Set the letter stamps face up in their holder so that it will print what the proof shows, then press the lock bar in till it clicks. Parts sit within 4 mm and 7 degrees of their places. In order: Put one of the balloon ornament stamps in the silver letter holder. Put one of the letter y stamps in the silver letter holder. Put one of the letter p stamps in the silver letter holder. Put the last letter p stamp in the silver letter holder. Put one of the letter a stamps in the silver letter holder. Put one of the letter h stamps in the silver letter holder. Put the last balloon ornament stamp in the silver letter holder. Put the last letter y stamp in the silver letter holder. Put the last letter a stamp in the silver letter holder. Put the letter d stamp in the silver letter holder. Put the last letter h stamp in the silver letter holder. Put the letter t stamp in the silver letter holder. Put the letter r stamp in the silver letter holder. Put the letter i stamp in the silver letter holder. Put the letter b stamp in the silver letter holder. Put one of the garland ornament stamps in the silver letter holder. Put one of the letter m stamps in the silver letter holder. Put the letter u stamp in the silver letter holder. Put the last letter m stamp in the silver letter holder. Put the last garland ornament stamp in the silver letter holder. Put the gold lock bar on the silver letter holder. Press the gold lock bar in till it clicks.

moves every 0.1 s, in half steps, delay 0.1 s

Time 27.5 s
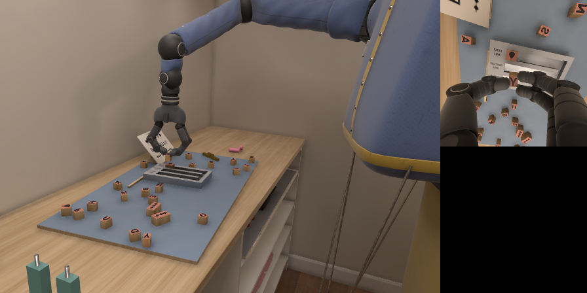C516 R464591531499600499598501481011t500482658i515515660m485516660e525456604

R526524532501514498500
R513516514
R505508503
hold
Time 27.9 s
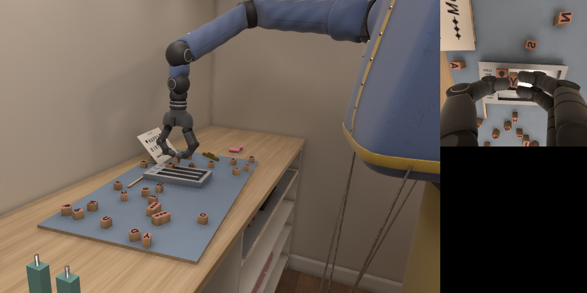C516 R469595538500600500596500471011t500482658i515515660m485516660e532460611

hold
hold
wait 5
R501500498e496500495
R499502497
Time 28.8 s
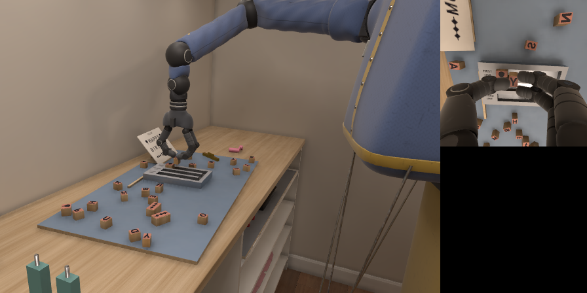C516 R469596538500600500596500471011t500482658i515515660m485516660e532461611

R497506496
R499510497500498500500
R501512498
R502512496
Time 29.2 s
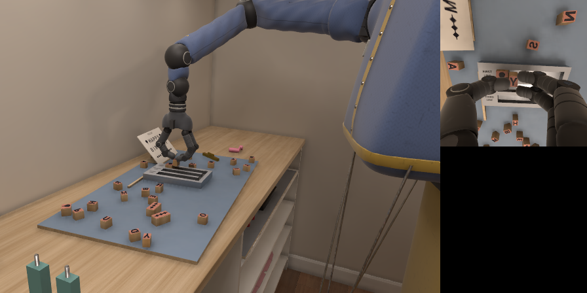C516 R468598538500600500596500472011t500482658i515515660m485516660e531461610

R502512496
R501510498
R500508500
R498504499
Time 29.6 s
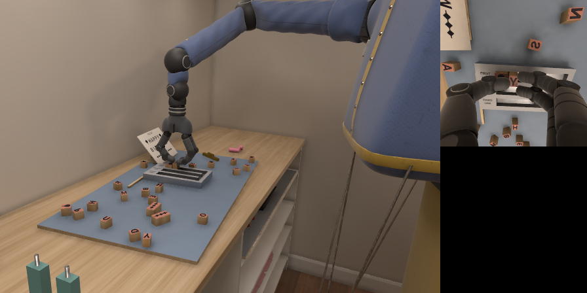C516 R468601538500600500596500472011t500482658i515515660m485516660e530463610

R498500499
R498500499
hold
hold
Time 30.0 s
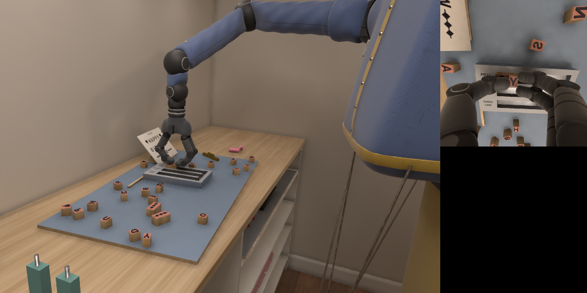C516 R468602538500600500596500472011t500482658i515515660m485516660e530464610

hold
Rt500501499i500498499m500498499
Rt500500499i500499500m500499500
Rt500498500i500502500m500502500
Rt500497500i500503500m500503500
Ri500504500m500504500
R502496496
